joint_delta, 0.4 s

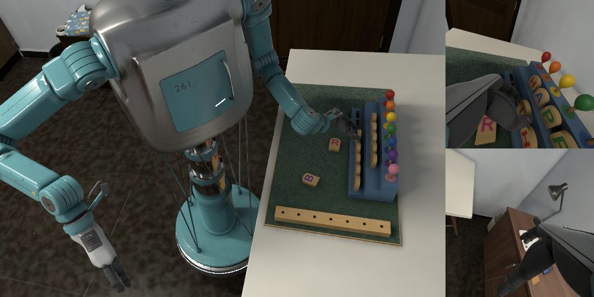R joints -30 69 19 126 48 -57 33, 367 -406 237, 0 0 -100, 100 0 0, 96, tips 15 -12 123, 21 106 124, 4 106 125. L joints -14 13 -6 101 137 84 -3, 317 445 71, 70 48 -53, 68 -67 28, 20, tips 15 -23 124, 15 -70 126, 6 -45 64. Torso joints 465. Camera 861 -284 1086, -58 25 -77, 52 84 -12

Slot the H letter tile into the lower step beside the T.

R501500499500500500500500 L514495488469475509500485t501493499i501507499m500501499
